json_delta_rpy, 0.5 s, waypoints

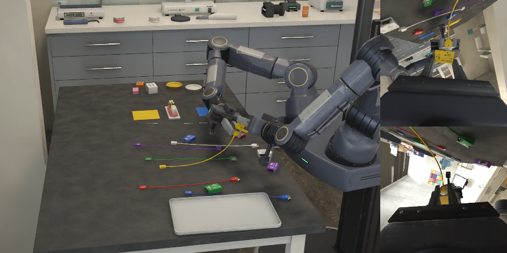R 444 54 926, 7 99 -12, -91 2 -41, 18. L 414 78 964, 12 -98 -16, 87 2 49, 44. Camera 1091 1427 1616, -31 -86 -41, -94 34 1

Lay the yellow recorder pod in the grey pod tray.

{"right": {"position": {"x": -3.5, "y": 4.9, "z": 3.4}, "rotation": {"roll": 2.3, "pitch": 1.0, "yaw": 1.0}, "grip": 0.00}, "left": {"position": {"x": 0.9, "y": -0.4, "z": -1.7}, "rotation": {"roll": 0.3, "pitch": 0.1, "yaw": 0.2}, "grip": 0.31}}
